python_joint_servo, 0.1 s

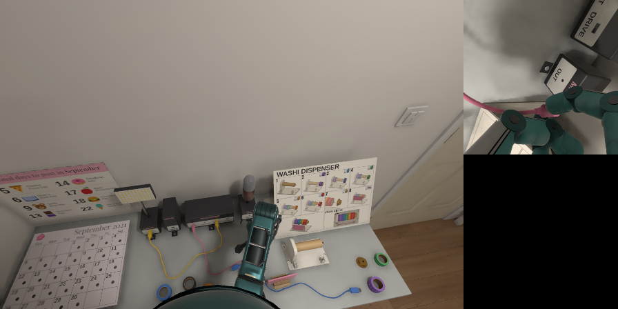R joints 28 10 88 -3 -105 -23, 460 -173 92, 54 -5 -84, 84 -8 54, 22, tips 0 29 107, 13 7 138, -12 7 138. Torso joints 818. Base. Camera 108 -15 913, 67 -12 -74, -18 -98 0
arm.servo_j([0.489, 0.170, 1.540, -0.046, -1.827, -0.400])
arm.gripper.move(0.022)
arm.move_thumb(0.000, 0.029, 0.107)
arm.move_index(0.013, 0.007, 0.138)
arm.move_middle(-0.012, 0.007, 0.138)
torso.move(0.818)
base.move(0.000, 0.000, 0.000)

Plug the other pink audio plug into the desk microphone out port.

arm.servo_j([0.484, 0.217, 1.479, -0.060, -1.817, -0.462])
arm.gripper.move(0.007)
arm.move_thumb(0.000, 0.030, 0.107)
arm.move_index(-0.002, -0.001, 0.126)
arm.move_middle(0.003, -0.001, 0.127)
